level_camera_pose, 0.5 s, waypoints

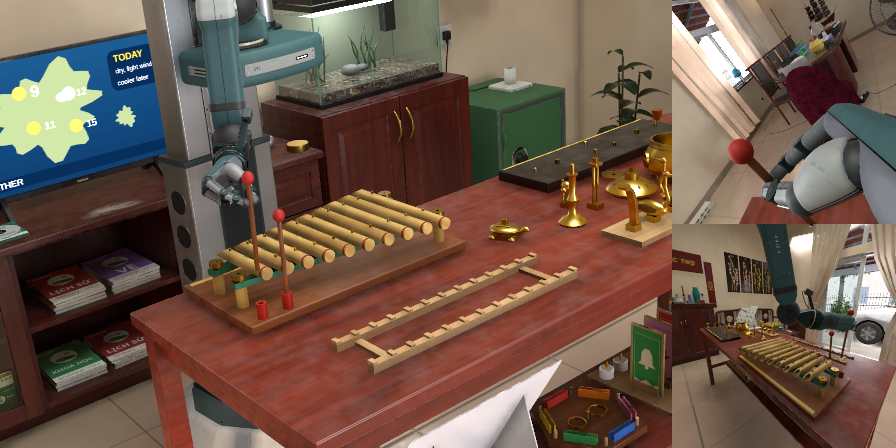R -206 526 1527, 62 27 -74, -77 5 -63, 0, tips 16 37 124, 16 55 125, 7 45 65. Base. Camera 1551, -4 36 93, 100 10 0
R449632632562527426423505437000t500500500i500500500m500500500 B500500500

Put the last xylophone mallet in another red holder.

R448640632562519424422500437000t501507498i501494498
